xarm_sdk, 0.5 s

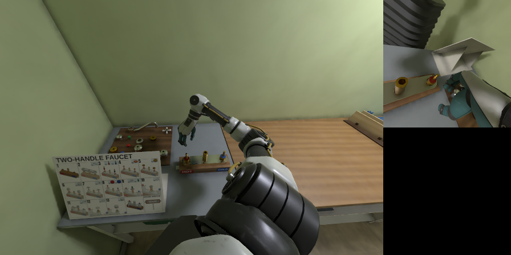R 381 -408 154, 0 0 -100, 5 100 0, 38, tips 15 20 125, 23 73 125, 7 73 125, -10 40 66, -22 40 59. Base. Head -48 42. Camera 47 -68 689, 50 -55 -67, -74 -67 0
arm.set_servo_cartesian([380.7, -408.4, 154.5, 179.8, -0.1, 177.1])
arm.set_gripper_position(335)
arm.move_thumb(14.8, 20.5, 124.6)
arm.move_index(23.4, 73.2, 125.2)
arm.move_middle(6.6, 73.4, 125.4)
arm.move_ring(-10.0, 40.2, 66.0)
arm.move_little(-21.6, 39.5, 59.3)
base.move(0.0, 0.0, 0.0)
head.move(-48.0, 42.0)

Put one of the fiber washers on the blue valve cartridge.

arm.set_servo_cartesian([407.4, -443.1, 128.1, 180.2, -0.1, 168.8])
arm.set_gripper_position(332)
arm.move_thumb(14.9, 20.3, 124.6)
arm.move_index(24.2, 73.0, 125.2)
arm.move_ring(-10.0, 40.2, 65.7)
arm.move_little(-21.3, 39.6, 58.7)
head.move(-47.8, 42.0)
